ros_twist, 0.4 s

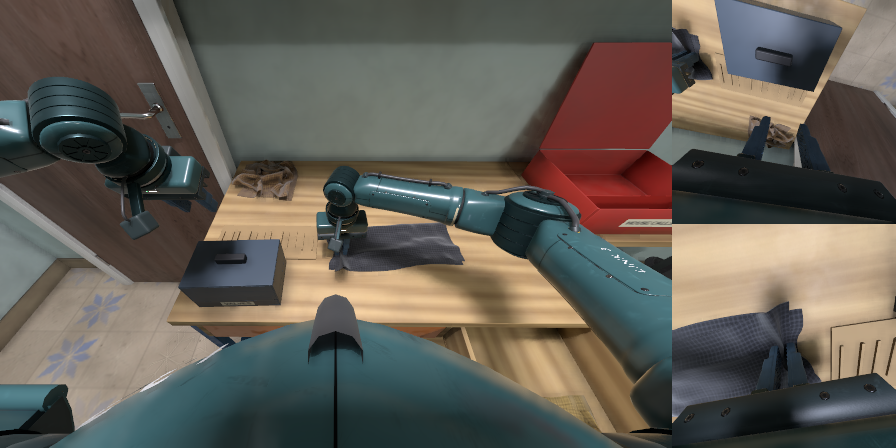R 461 -13 794, 0 0 -100, -6 100 0, 10. L 418 250 996, 40 0 -92, 0 100 0, 38. Base. Head 0 49. Camera 107 0 1297, 66 0 -75, 0 -100 0

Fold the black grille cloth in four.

right_twist: {linear: {x: 0.000, y: -0.001, z: 0.000}, angular: {x: 0.01, y: 0.00, z: -0.02}}
right_gripper: {position: 0.007}
left_twist: {linear: {x: 0.000, y: 0.000, z: 0.000}, angular: {x: 0.00, y: 0.00, z: 0.00}}
left_gripper: {position: 0.038}
cmd_vel: {linear: {x: 0.000, y: 0.000}, angular: {z: 0.000}}
head: {pan: 0.00, tilt: 0.00}
